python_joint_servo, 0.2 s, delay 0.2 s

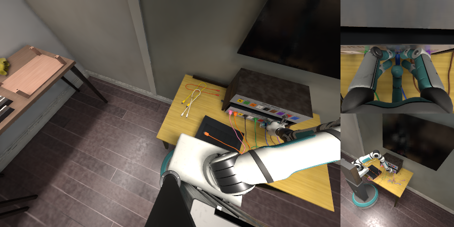R joints 49 51 106 99 29 1, 538 -368 816, 63 1 -78, -62 -60 -51, 25, tips 0 -21 146, 21 -4 145, 11 15 141, 12 -17 93, -19 -7 142. Torso joints 714. Base. Camera -3 207 1638, 39 16 -91, 37 -93 0
arm.servo_j([0.859, 0.896, 1.855, 1.721, 0.513, 0.014])
arm.gripper.move(0.025)
arm.move_thumb(0.000, -0.021, 0.146)
arm.move_index(0.021, -0.004, 0.145)
arm.move_middle(0.011, 0.015, 0.141)
arm.move_ring(0.012, -0.017, 0.093)
arm.move_little(-0.019, -0.007, 0.142)
torso.move(0.714)
base.move(0.000, 0.000, 0.000)

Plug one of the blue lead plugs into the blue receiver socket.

arm.servo_j([0.854, 0.900, 1.845, 1.705, 0.509, 0.030])
arm.gripper.move(0.026)
arm.move_thumb(0.000, -0.022, 0.147)
arm.move_index(0.026, -0.010, 0.147)
arm.move_middle(0.012, 0.016, 0.143)
arm.move_ring(0.012, -0.017, 0.094)
